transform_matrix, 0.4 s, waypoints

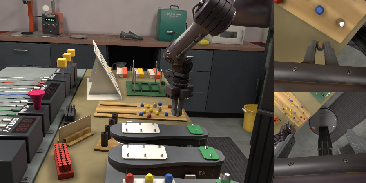R 376 23 589, 0 0 -100, 0 -100 0, 110. L 222 300 48, 0 0 -100, -46 -89 0, 17. Base. Camera -238 1269 487, 54 -78 -32, -81 -58 5
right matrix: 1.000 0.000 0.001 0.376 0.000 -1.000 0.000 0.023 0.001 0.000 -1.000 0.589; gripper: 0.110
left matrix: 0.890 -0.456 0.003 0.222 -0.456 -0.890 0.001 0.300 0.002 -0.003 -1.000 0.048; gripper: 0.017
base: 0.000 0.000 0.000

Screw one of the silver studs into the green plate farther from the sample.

right matrix: 1.000 0.000 0.000 0.377 0.000 -1.000 -0.001 0.023 0.000 0.001 -1.000 0.589
left matrix: 1.000 -0.025 -0.003 0.164 -0.025 -1.000 -0.002 0.384 -0.003 0.002 -1.000 0.100; gripper: 0.000
